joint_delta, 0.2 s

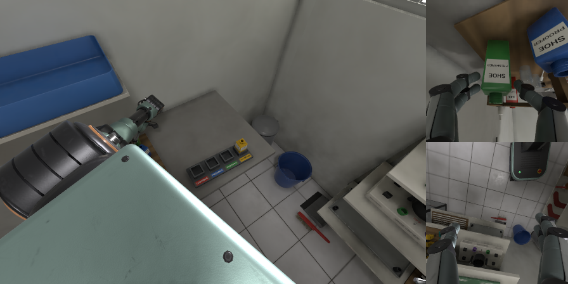R joints -6 77 124 76 -92 -57, 374 -403 315, 0 0 -100, 0 100 0, 126, tips 0 -75 146, 12 74 147, -12 74 147. L joints 7 44 54 10 -92 32, 260 707 101, -52 42 -75, -62 -79 -1, 57, tips 0 38 145, 12 -37 146, -12 -37 146. Torso joints 872. Base. Head 40 55. Camera 108 47 823, 44 37 -82, 64 -77 0

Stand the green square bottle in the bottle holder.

R500499500500499500500 L500500500500501500496t500496500i500504500m500504500 B500500500 E499500
